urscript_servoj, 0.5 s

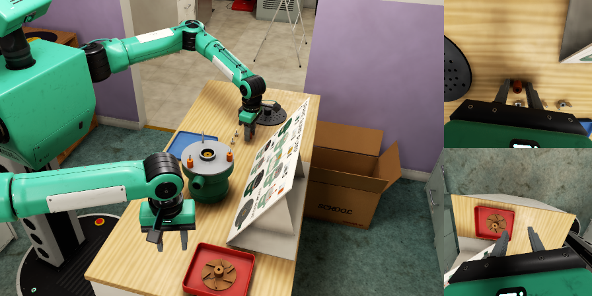R joints 112 33 -109 79 -71 86 -78, 687 -215 179, 1 0 -100, -86 -50 -1, 42. L joints 94 63 -104 92 91 -80 28, 602 444 16, 0 1 -100, -2 -100 -1, 36. Torso joints 602. Base. Camera 1014 -631 873, -34 70 -63, 90 45 1
servoj([1.9505, 0.5753, -1.9087, 1.3784, -1.2451, 1.5026, -1.3584]) # right
rq_move(157) # right
servoj([1.6488, 1.1027, -1.8204, 1.6068, 1.5917, -1.3884, 0.4804]) # left
rq_move(173) # left
set_torso([0.602])
set_base([0.000, 0.000, 0.0000])

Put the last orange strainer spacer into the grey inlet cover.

servoj([1.6481, 1.1044, -1.8200, 1.6091, 1.5922, -1.3885, 0.4806]) # left
rq_move(255) # left
set_base([0.000, 0.000, -0.0002])
